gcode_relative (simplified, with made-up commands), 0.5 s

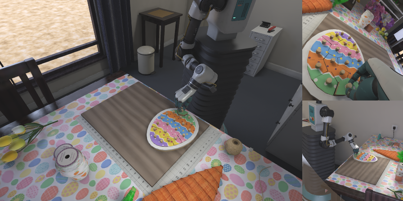R 278 -362 62, 0 -3 -100, 21 -98 3, 2, tips 15 34 124, 16 57 126, 6 44 70, -10 41 61, -21 40 56. Base. Camera 863 -705 723, -71 21 -67, 27 96 0

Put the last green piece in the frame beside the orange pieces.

G91 G1 X-0.7 Y-0.9 Z-7.2 A0.0 B0.0 C0.0 S0.1
